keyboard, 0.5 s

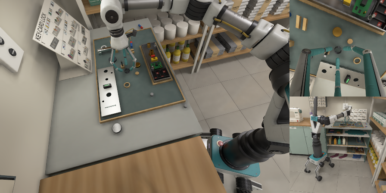R -141 561 546, 1 100 0, 7 0 -100, 44, tips 0 -29 199, 24 14 199, -25 14 199. Base. Camera 1466, -6 84 53, 100 7 0

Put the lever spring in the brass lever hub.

> f18 w1 x1
